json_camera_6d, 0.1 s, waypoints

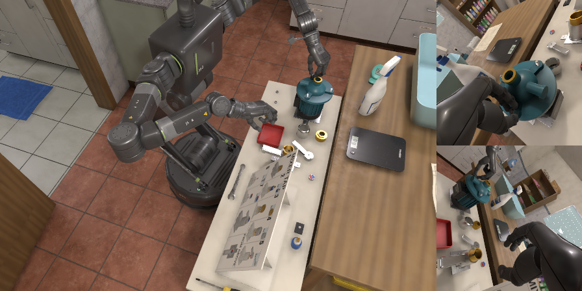R 168 -75 1153, 47 64 61, 82 -58 -2, 35, tips 15 22 124, 23 72 126, 6 72 125, -10 40 66, -21 39 59. L 421 -314 1414, 5 57 82, -58 -65 49, 9, tips 15 -32 125, 24 -55 126, 6 -58 126, -10 -40 66, -22 -39 60. Base. Camera 1976, -4 -57 -82
{"right": {"position": [0.168, -0.075, 1.153], "rotation": [-0.340, -0.504, 0.793, 0.815, -0.579, -0.018], "gripper": 0.035, "thumb": [0.015, 0.022, 0.124], "index": [0.023, 0.072, 0.126], "middle": [0.006, 0.072, 0.125], "ring": [-0.010, 0.040, 0.066], "little": [-0.021, 0.039, 0.059]}, "left": {"position": [0.421, -0.314, 1.414], "rotation": [-0.812, 0.500, -0.300, -0.581, -0.653, 0.486], "gripper": 0.009, "thumb": [0.015, -0.032, 0.125], "index": [0.024, -0.055, 0.126], "middle": [0.006, -0.058, 0.126], "ring": [-0.010, -0.040, 0.066], "little": [-0.022, -0.039, 0.060]}, "base": [0.000, 0.000, 0.000]}

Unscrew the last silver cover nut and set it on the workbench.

{"right": {"position": [0.168, -0.074, 1.153], "rotation": [-0.340, -0.501, 0.796, 0.815, -0.579, -0.017], "gripper": 0.036, "thumb": [0.015, 0.021, 0.125], "index": [0.023, 0.072, 0.126], "middle": [0.006, 0.072, 0.125], "ring": [-0.011, 0.040, 0.066], "little": [-0.021, 0.039, 0.059]}, "left": {"position": [0.421, -0.315, 1.415], "rotation": [-0.809, 0.503, -0.303, -0.585, -0.651, 0.483], "gripper": 0.000, "thumb": [0.015, -0.039, 0.123], "index": [0.023, -0.052, 0.124], "middle": [0.006, -0.053, 0.124], "ring": [-0.010, -0.040, 0.063], "little": [-0.021, -0.039, 0.057]}, "base": [0.000, 0.000, 0.001]}
